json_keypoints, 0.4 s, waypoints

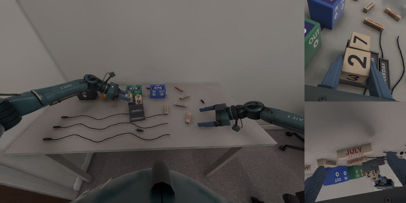R 490 -237 50, 27 77 -58, -94 34 1, 103. L 577 178 95, 18 -80 -57, -97 -25 6, 38. Base. Camera 113 6 476, 75 5 -66, 7 -100 0
{"right": {"points": [457.7, -328.9, 119.8, 548.0, -257.8, 49.5, 432.7, -215.9, 50.8]}, "left": {"points": [555.8, 274.4, 163.0, 549.1, 170.8, 96.3, 605.0, 185.5, 92.9]}, "base": [0.0, 0.0, 0.000]}

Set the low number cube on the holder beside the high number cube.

{"right": {"points": [457.7, -329.1, 119.5, 548.1, -257.9, 49.3, 432.7, -216.0, 50.5]}, "left": {"points": [555.2, 266.2, 157.3, 553.4, 164.1, 90.1, 598.1, 175.9, 87.0]}, "base": [-0.1, 0.0, 0.000]}
